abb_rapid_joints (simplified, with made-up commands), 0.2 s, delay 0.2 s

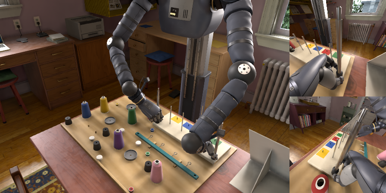R joints 35 19 -80 75 86 -51 -44, 316 33 57, -38 0 -93, 1 100 0, 13, tips 12 27 124, 15 65 125, 7 44 65, -9 40 58, -22 40 52. L joints 41 30 -72 43 77 -102 -120, 355 365 55, -34 44 -83, 79 61 0, 12, tips 16 -28 124, 15 -67 125, 7 -43 65, -9 -41 57, -22 -41 52. Torso joints 873. Base. Camera 1048 582 746, -65 -56 -52, -65 76 -1
T_ROB_R: MoveAbsJ [34.9,19.3,-80.5,75.5,85.7,-51.0,-44.4], v10, fine, tool0;
T_ROB_R: g_MoveTo 12.6;
T_ROB_R: Set_thumb [11.7,26.8,124.0];
T_ROB_R: Set_index [15.2,65.1,125.4];
T_ROB_R: Set_middle [6.8,43.6,64.7];
T_ROB_R: Set_ring [-9.1,40.4,57.8];
T_ROB_R: Set_little [-21.7,39.7,52.4];
T_ROB_L: MoveAbsJ [40.8,29.8,-71.7,42.6,76.9,-101.6,-119.6], v10, fine, tool0;
T_ROB_L: g_MoveTo 12.4;
T_ROB_L: Set_thumb [16.3,-28.0,123.9];
T_ROB_L: Set_index [14.8,-67.4,125.5];
T_ROB_L: Set_middle [6.7,-43.4,64.6];
T_ROB_L: Set_ring [-9.2,-40.8,57.5];
T_ROB_L: Set_little [-21.8,-40.8,52.3];
Set_torso [873.0];
Set_base [0.0,0.0,0.0];

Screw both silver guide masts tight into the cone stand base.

T_ROB_R: MoveAbsJ [34.9,19.2,-80.5,75.4,85.7,-51.0,-44.6], v10, fine, tool0;
T_ROB_R: g_MoveTo 23.1;
T_ROB_R: Set_thumb [13.7,19.8,124.0];
T_ROB_R: Set_index [15.2,72.1,125.4];
T_ROB_R: Set_middle [6.8,43.7,70.7];
T_ROB_R: Set_ring [-10.1,39.3,62.4];
T_ROB_R: Set_little [-21.5,38.6,57.9];
T_ROB_L: MoveAbsJ [40.8,29.8,-71.8,42.5,76.9,-101.6,-119.7], v10, fine, tool0;
T_ROB_L: g_MoveTo 22.0;
T_ROB_L: Set_thumb [14.9,-21.0,123.9];
T_ROB_L: Set_index [14.8,-73.4,125.5];
T_ROB_L: Set_middle [6.6,-43.3,71.6];
T_ROB_L: Set_ring [-10.2,-41.4,63.0];
T_ROB_L: Set_little [-20.8,-39.8,56.3];
Set_base [0.1,0.0,0.0];
